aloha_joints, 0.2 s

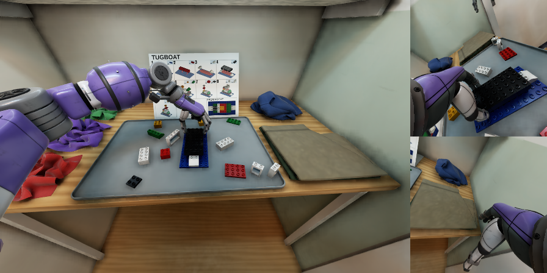R joints 133 78 -75 117 -106 83 -134, 512 -335 166, 0 0 -100, 99 -14 0, 96, tips 15 -12 123, 21 106 124, 4 106 125, -13 107 122. L joints 121 54 -82 81 113 -67 -45, 586 217 51, -3 -1 -100, -37 93 0, 57, tips 15 -11 124, 23 -83 125, 7 -83 125, -10 -43 56. Torso joints 276. Base. Head 21 39. Camera 203 30 368, 72 27 -63, 35 -94 0
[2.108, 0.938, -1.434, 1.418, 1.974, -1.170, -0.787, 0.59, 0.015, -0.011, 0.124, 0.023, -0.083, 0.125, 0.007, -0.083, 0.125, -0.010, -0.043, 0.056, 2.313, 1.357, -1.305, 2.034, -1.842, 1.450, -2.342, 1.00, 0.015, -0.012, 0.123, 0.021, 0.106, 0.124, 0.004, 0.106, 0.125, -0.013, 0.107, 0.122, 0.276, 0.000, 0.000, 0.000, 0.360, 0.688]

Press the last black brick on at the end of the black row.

[2.089, 0.938, -1.441, 1.416, 1.971, -1.160, -0.799, 0.44, 0.019, -0.055, 0.111, 0.021, -0.060, 0.121, 0.006, -0.062, 0.119, -0.010, -0.042, 0.057, 2.313, 1.353, -1.305, 2.030, -1.843, 1.451, -2.342, 1.00, 0.015, -0.012, 0.123, 0.021, 0.106, 0.124, 0.004, 0.106, 0.125, -0.013, 0.107, 0.122, 0.275, 0.000, 0.000, 0.000, 0.360, 0.688]
